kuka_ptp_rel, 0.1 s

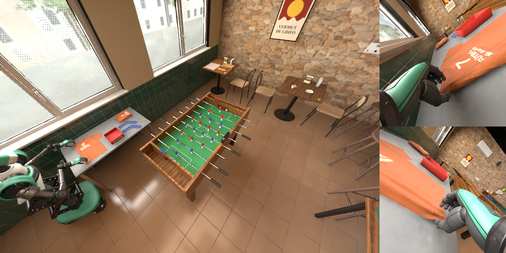R joints 28 30 -67 122 -26 -81 72, 432 -20 36, 39 0 -92, 92 0 39, 35, tips 15 22 124, 21 71 125, 4 72 125, -13 72 121, -27 74 109. L joints -25 23 26 124 42 -40 -11, 423 388 37, 39 0 -92, -92 0 -39, 35, tips 15 -22 124, 21 -72 125, 4 -71 126, -12 -72 122, -28 -74 109. Torso joints 247. Base. Camera 780 -1571 1436, 48 47 -74, 65 -76 -6

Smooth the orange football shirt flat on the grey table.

R: PTP_REL {A1 0.99, A2 -0.66, A3 1.27, A4 0.90, A5 3.23, A6 -1.82, A7 -1.87}
L: PTP_REL {A1 1.04, A2 1.02, A3 0.58, A4 1.07, A5 -0.70, A6 -3.59, A7 1.86}
L: GRIP(35.0)
